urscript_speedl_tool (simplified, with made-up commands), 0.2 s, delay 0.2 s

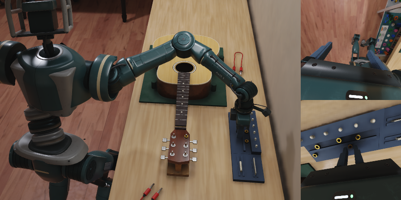R 325 1083 1069, 0 100 0, -11 0 -99, 19. L -590 775 1560, 0 100 0, 96 0 -28, 110. Base. Camera 1119, -2 65 76, 100 2 0

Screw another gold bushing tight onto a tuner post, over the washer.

right: speedl(in_tool([0.000, -0.001, 0.010, 0.00, 0.00, 0.00]), a=5)
right: rq_move(211)
left: speedl(in_tool([0.000, 0.000, 0.000, 0.00, 0.00, 0.00]), a=5)
left: rq_move(0)
set_base([0.000, 0.000, 0.00])
